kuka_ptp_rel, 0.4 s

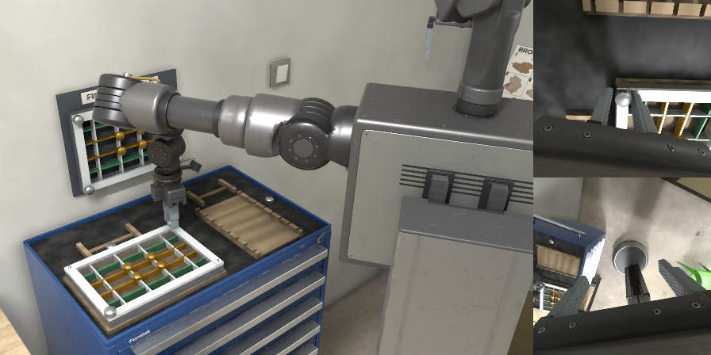R joints 143 -10 -117 70 -78 61 163, 488 12 497, 0 0 -100, 0 -100 0, 110. L joints 4 92 -34 96 -60 -1 -129, 295 649 48, -1 0 -100, -70 -71 1, 31. Torso joints 933. Base. Camera -797 114 850, 85 22 -49, 26 -96 3

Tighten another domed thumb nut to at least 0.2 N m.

R: PTP_REL {A1 0.00, A2 -0.04, A3 -0.05, A4 -0.05, A5 0.01, A6 0.03, A7 -0.03}
L: PTP_REL {A1 1.09, A2 -0.11, A3 -1.01, A4 0.07, A5 -0.16, A6 -0.24, A7 45.10}
